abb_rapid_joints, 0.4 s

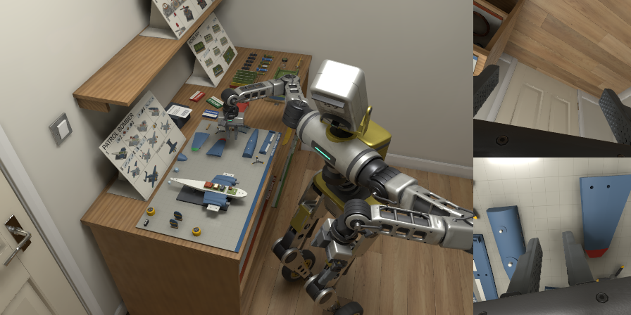R joints 108 129 -105 124 -99 96 -54, 173 -502 103, 0 1 -100, 77 -63 0, 24. L joints -8 107 29 128 111 -76 14, 359 282 271, 29 -17 -94, 50 86 0, 110. Torso joints 390. Base. Camera 854 702 1228, -37 -64 -67, -85 53 -3
T_ROB_R: MoveAbsJ [107.9,129.0,-104.7,124.5,-99.2,95.8,-54.3], vmax, fine, tool0;
T_ROB_R: g_MoveTo 23.9;
T_ROB_L: MoveAbsJ [-8.2,106.7,28.7,127.8,110.6,-75.8,14.4], vmax, fine, tool0;
T_ROB_L: g_MoveTo 110.0;
Set_torso [389.6];
Set_base [0.0,0.0,0.0];

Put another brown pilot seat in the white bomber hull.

T_ROB_R: MoveAbsJ [106.7,134.1,-103.4,111.8,-101.1,93.0,-24.1], vmax, fine, tool0;
T_ROB_L: MoveAbsJ [-8.3,106.8,28.6,127.8,110.5,-75.7,14.5], vmax, fine, tool0;
Set_base [-0.1,0.0,0.0];
